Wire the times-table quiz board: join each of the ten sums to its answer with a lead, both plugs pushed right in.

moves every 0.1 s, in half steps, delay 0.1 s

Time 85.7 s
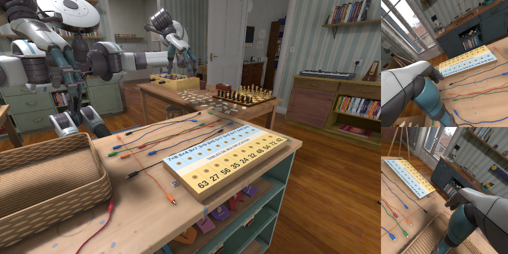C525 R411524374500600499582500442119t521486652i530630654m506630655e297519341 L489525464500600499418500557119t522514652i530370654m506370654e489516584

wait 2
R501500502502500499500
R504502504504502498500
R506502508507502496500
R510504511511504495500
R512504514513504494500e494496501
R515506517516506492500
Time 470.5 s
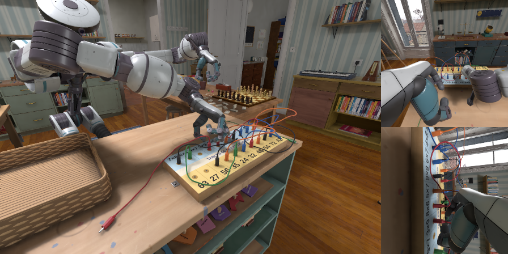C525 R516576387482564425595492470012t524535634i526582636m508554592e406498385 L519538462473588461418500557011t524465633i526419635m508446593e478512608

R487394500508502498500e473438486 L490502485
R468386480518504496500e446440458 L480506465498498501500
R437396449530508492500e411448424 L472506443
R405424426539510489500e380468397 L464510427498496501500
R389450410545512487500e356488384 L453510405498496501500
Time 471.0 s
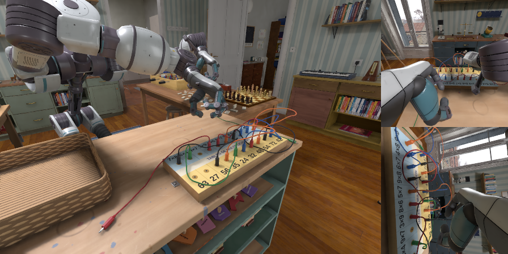C525 R508551383482574435594492466011t524536633i526581636m508554592e389485372 L515539455473587460417500556011t524465633i526419635m508446593e481512601

R382462407546512484500e341504387 L445512389497496504500
R379478408546512484500e335520397 L441516382497496504500
R379480408545514482500e328526409 L442514379496494502500
R376486407545514482500e326536423 L440514378496494502500
R375490406544514480500e324542438 L440514378496496502500
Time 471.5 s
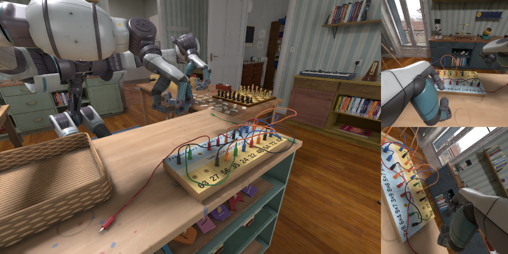C525 R482544365489593465589494455011t524536633i526581636m508554592e357487352 L503542430472586457416499554011t524465633i526419635m508446593e489511582

R375492406544514480500e319546451 L440514378495496503500
R376490407543514479500e325550466 L440512378495494503500
R376492407542514477500e327552481 L438514379496494502500
R374494408544514476500e327554494 L438516379496494502500
R375492406543514474500e334552507 L439514376494494501500
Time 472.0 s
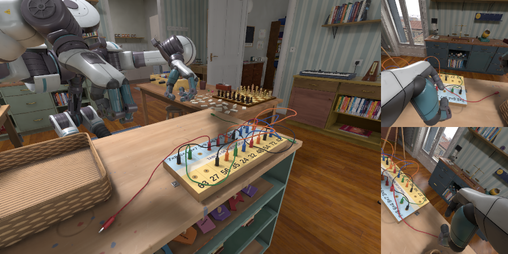C525 R449542342507600504582497443011t524536633i526581636m508554592e305501341 L486546396472584453413499550011t524465633i526419635m508446593e495511546

R377492409540512473500e346548518 L440514378
R391492420535512476500 L441514380496496502500
R407494434529510481500 L441514380495494503500e478514370
R430494450522508485500 L441516377495494503500e471512374
R450498462516506488500 L442520379494494501500e464512373
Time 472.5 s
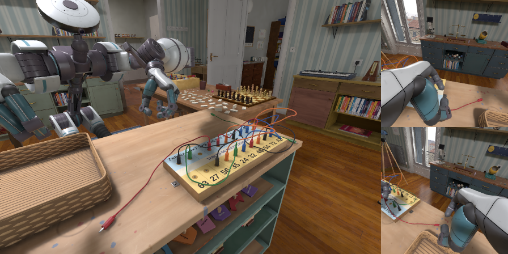C525 R423539324528591531575499434011t524536633i526581636m508554592e275510346 L470549365472581449411498546011t524465633i526419635m508446593e490514514

R471500478510504493500 L442526379494494501500e458520380
L443532381495494503500e452524381
L447544384495494503500e447530388
L452560390496494502500e443540394
L458576402494494501500e445552411
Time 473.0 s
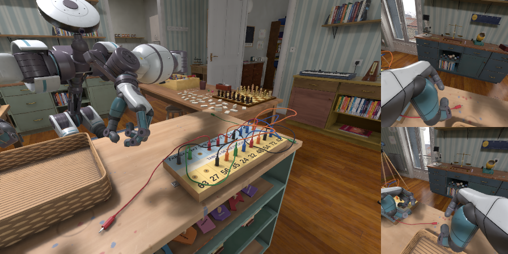C525 R418539320532588535574500432011t524536633i526581636m508554592e271511348 L456557335472579445409498542011t524465633i526419635m508446593e478520485

L466590418494494501500e448558423
L482594446e463558453
L497588470496496500500e477554476
L506572490e488544495
L505556497e493534499
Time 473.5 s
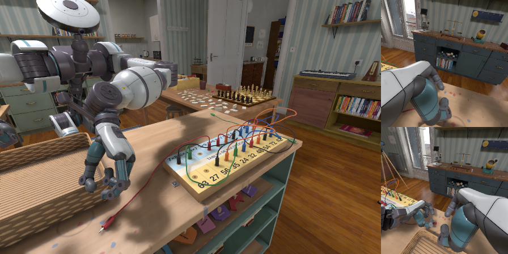C525 R418539320532588535574500432011t524536633i526581636m508554592e271511348 L450578320474577442408498539011t524465633i526419635m508446593e469533473

L504530500
hold
hold
L501500502
hold
hold
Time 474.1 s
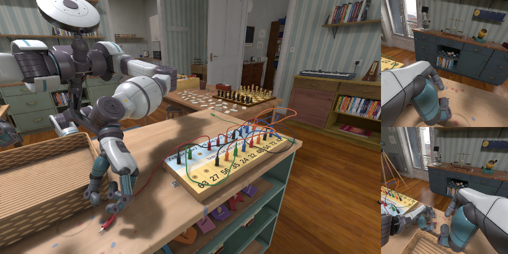C525 R418539320532588535574500432011t524536633i526581636m508554592e271511348 L451584319474577441408498539011t524465633i526419635m508446593e469535473

L505522497
L511542495
L511552495501500502500
L509556496t499498500e493528499
L504544494e496522500
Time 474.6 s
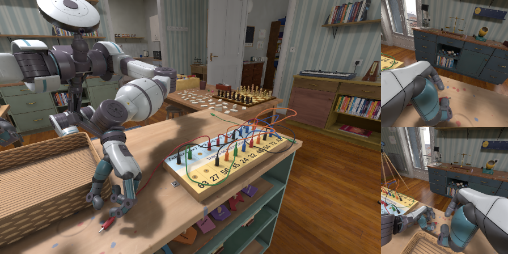C525 R418538321532588535574500432011t524536633i526581636m508554592e271511348 L452591319473577443408496539012t524465634i526419635m508446593e467540473

L504522498t500499500e498512501
L501510502e498508501
L501504502e500502500
hold
hold
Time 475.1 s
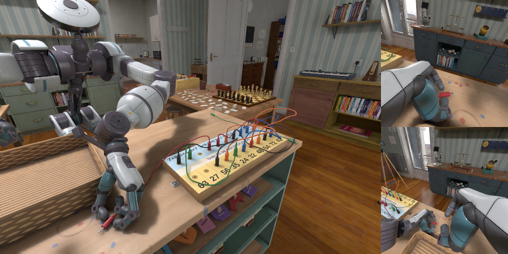C525 R418538320532588535574500432011t524536633i526581636m508554592e271512348 L452595319473577442408498539010t524464633i526419635m508446593e467541473

hold
L500502500t500498500i500503500
Lt500496500i501505500
hold
Li501505500
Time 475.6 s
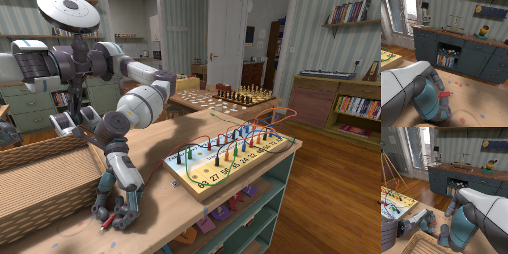C525 R418538320532588535574500432011t524536633i526581636m508554592e271512348 L452595319473577442408498539007t525462633i526423635m508446593e467541473

Lt499498500i500505500
L502500499t499498500i500505500
Lt499497500i500505500
Lt500496500i501505500
Lt500496500i501505500
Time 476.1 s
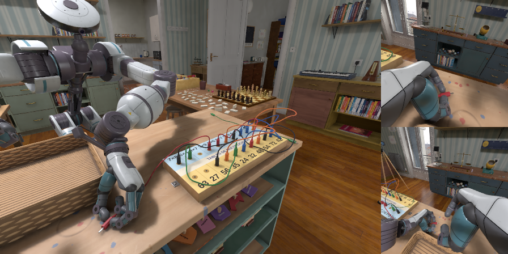C525 R418538320532588535574500432011t524536633i526581636m508554592e271512348 L453595319473577442408498539001t524459634i527429636m508446593e467541473

Lt500498499i500503499m500500499
Lt500493497i501506497m500500497
Lt501489495i502510494m501501496
Lt501492497i502507496m500500496
Lt501495498i501505497m500500496
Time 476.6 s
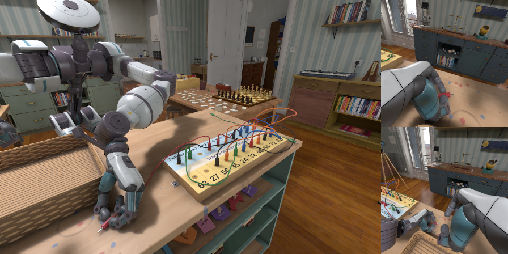C525 R418539320532588535574500432011t524536633i526581636m508554592e271512348 L453595319473577442408498539000t524457633i528431636m509446590e467541473

Lm500500496
Lm500500496
Lm500500496
hold
Lm500500496
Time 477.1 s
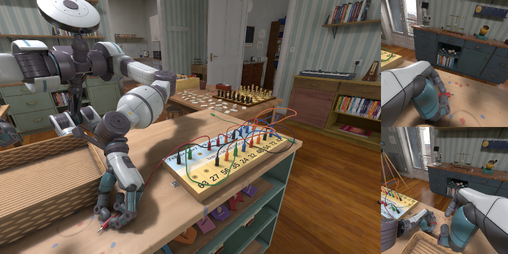C525 R418539320532588535574500432011t524536633i526581636m508554592e271512348 L453595319473577442408498539000t524457633i528431636m508446584e467541473

hold
hold
Lm500499498
hold
hold
Lm500499499
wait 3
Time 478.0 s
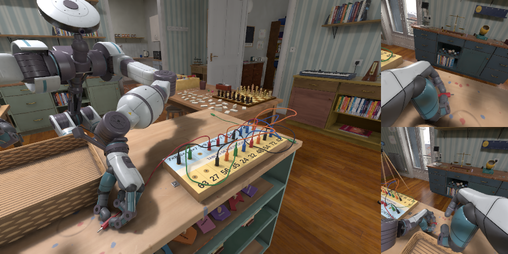C525 R418539320532588535574500432011t524536633i526581636m508554592e271512348 L453595319473577442408498539000t524457633i528431636m508444579e467541473

hold
L504482504
L512462510
L521436514505502497500i501506497e519454515
L525418519511506495500t500495498e519430506
L532392520522512487500e514398502
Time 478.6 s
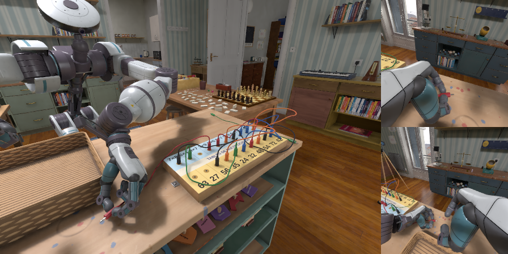C525 R418538320532588535574500432011t524536633i526581636m508554592e271511348 L456584321474579444408498540000t524457633i528431636m508444579e470533475

L541378524535518480500t501494497e505382491
L547366523539522476500t501493497i501508496e493372486
L547366523541522475500t501492496e480380478
L551368526540520473500t501491496i501509495e472390476
L554374529539520472500t502490495i502510494e468402476
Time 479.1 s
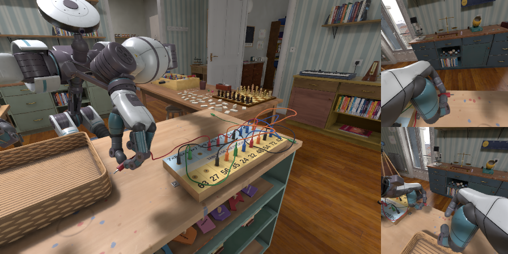C525 R418539320532588535574500432011t524536633i526581636m508554592e271512348 L468553328485596475416501555000t524457633i527431636m508444579e468505472

L563380533537520471500e470412484
L572388538536520469500e471422490
L581400547535520467500e476430496
L591418553532520466500e486440507
L600434558531518464500e495450516
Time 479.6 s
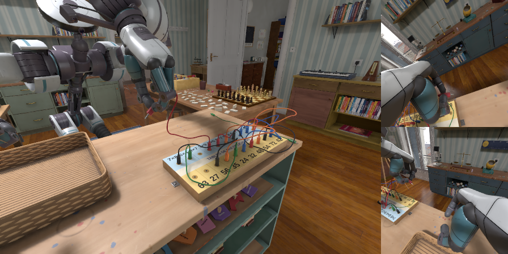C525 R418539320532588535574500432011t524536633i526581636m508554592e271512348 L487527340510599506427503569000t524457633i527431636m508444579e462486471

L606448561530518465500e503458525
L609476567529518463500
L606506566528518462500t502492496i502509495
L580560549528518462500t502491496i502510494
L552606528525518461500t501494497i501507496e524528517
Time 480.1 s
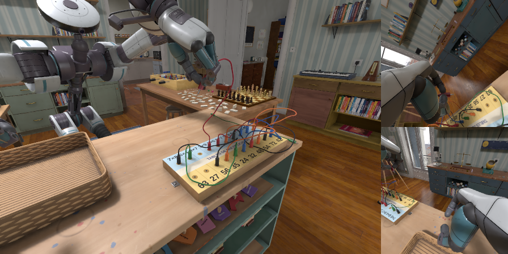C525 R418538321532588535574500432011t524536633i526581636m508554592e271512348 L514523357542587525441506580000t524457633i528431636m508444579e467481479

L517640507524518459500t501495498i501506497e512536496
L495648494522518458500t501493497i501507496e500542478
L480646487517514467500t501494498i501506497e495556467
L481640489511510477500t501493497i501507496e495564467
L489622492505504488500t501492497i501508496e494558474
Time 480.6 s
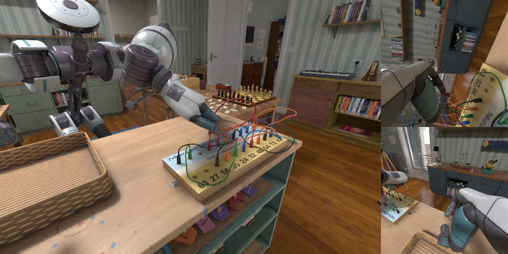C525 R418538320532588535574500432011t524536633i526581636m508554592e271511348 L516557356569566531453508588000t524457633i527431636m508444579e468493474

L493604495502502495500t501493497i501507496
L496574497t501494498i501506497
L496560500t501496498i501505497
L499532498
hold
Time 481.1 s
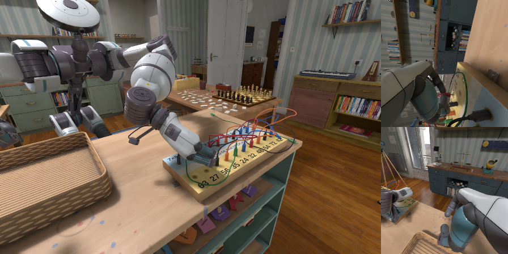C525 R418539320532588535574500432011t524536633i526581636m508554592e271511348 L515576356571564531454508589000t524457633i527431636m508444579e467504471

Lt501495498
hold
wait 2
L500500500
L498502501
L496506500497500499500
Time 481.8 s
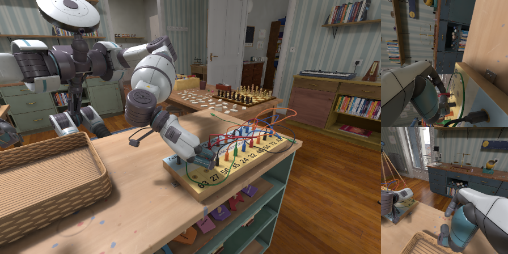C525 R418539320532588535574500432011t524536633i526581636m508554592e271511348 L515576355571564531454508589000t524457633i527431636m508444579e467504471

L496510500495500498500
L496512500495500498500
L496510500
L497510499e497502495
L497510499e496498497
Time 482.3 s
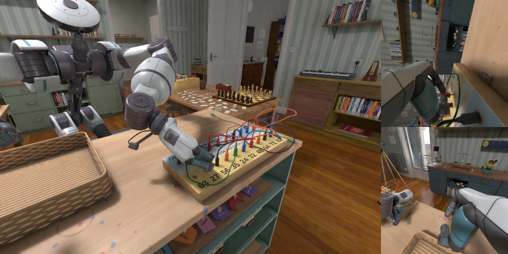C525 R418539320532588535574500432011t524536633i526581636m508554592e271511348 L514579355571564529454511588000t524457633i527431636m508444579e468505471

L497510499
hold
hold
Lt501494498i501506497
Lt501493497i501507496
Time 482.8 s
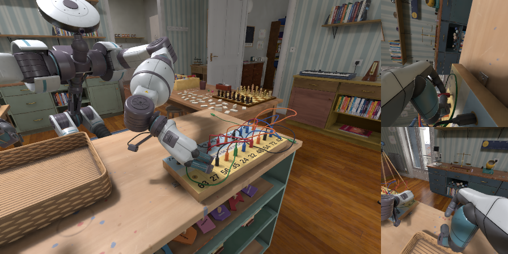C525 R418538320532588535574500432011t524536633i526581636m508554592e271511348 L513580355571564529454511588000t523457633i527431636m508444579e467505471

Lt502492497i502508496
Li502509495
L501506502t502490496i502511494
L501512502
L501516502
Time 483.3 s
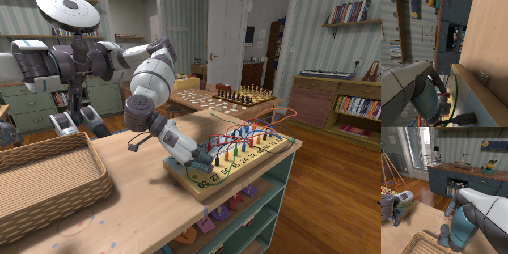C525 R418538320532588535574500432011t524536633i526581636m508554592e271511348 L513580355571564529454511588000t523457633i527431636m508444579e467506471

L500520500
L500520500
hold
hold
hold
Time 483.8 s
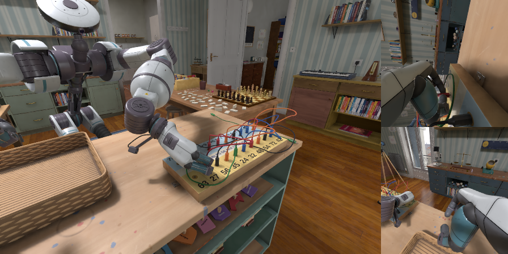C525 R418538320532588535574500432011t524536633i526581636m508554592e271511348 L513581355571564529454512588000t523456633i527431636m508444579e467507470

hold
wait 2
L501504502t503493497i502508495
L501498502t501498499i501503499
L504492503t500501500i500499500
L507486505
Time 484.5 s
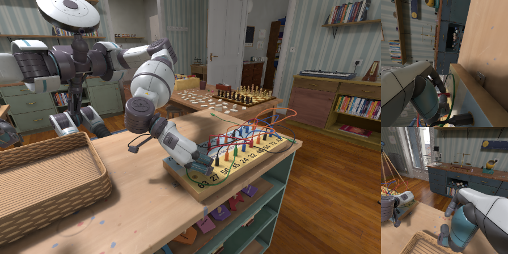C525 R418539320532588535574500432011t524536633i526581636m508554592e271511348 L513581355571564529454511588000t523457633i528431636m508444579e468506471

L510480506t499501500i499499500
L510476506t499501500i499499500
Lt499503500i499497500
Lt500504499i500495499
Lt501503500i500495499m500501506
